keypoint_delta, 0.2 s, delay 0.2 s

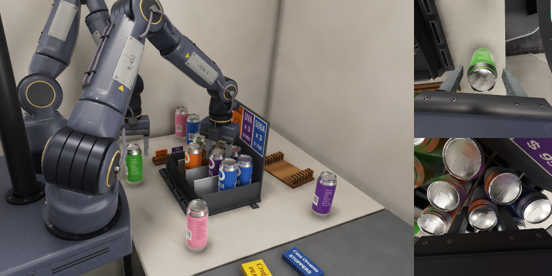R 54 524 912, 0 100 0, 89 0 -46, 52. L -216 535 942, 0 100 0, -98 0 -22, 73. Base. Camera 1467, 2 45 89, 100 -4 0

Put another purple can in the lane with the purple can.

R500503500492500504510500495 L500499500525501506474501495 B500500500
